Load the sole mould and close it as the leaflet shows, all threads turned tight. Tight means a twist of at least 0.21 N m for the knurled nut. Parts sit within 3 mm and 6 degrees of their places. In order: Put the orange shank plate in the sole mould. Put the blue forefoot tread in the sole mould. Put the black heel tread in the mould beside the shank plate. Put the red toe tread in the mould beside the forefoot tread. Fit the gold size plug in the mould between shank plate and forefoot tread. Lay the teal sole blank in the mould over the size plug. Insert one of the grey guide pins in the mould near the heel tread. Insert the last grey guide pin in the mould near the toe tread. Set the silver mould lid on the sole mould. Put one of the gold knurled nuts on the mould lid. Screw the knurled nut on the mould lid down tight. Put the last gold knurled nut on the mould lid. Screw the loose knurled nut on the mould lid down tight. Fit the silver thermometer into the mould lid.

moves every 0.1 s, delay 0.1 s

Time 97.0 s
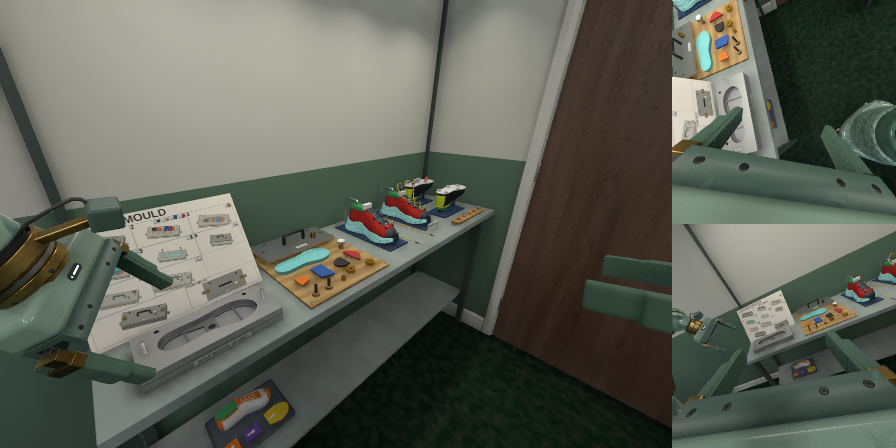C522 R557533299435519574576517563110e630570219 L446561314537582543526536410110e366533253 E519522

hold
R500497499 L500497499e500496498
R499491498e500491498 L500492499e500488496
R499484498e499483496 L499485499e500479495
R499478498501500500500e498478495 L499478498501500500500e499474496
R500473498e497475497 L500473498e499473498
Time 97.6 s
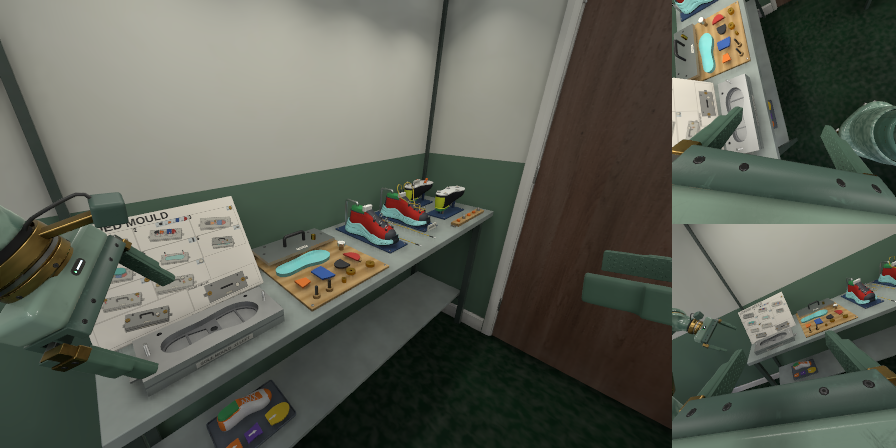C522 R557532301435518574576517563110e630569220 L446560316537582544526536410110e367530254 E519522

R500474499e497476498 L500474499e499475500
R500476500e497476498 L500476500e499477501
R500479500e497477497 L500478500e499478501
R500479499e498478496 L500479500e499479501
R500481499e497480496 L500481500e499480501
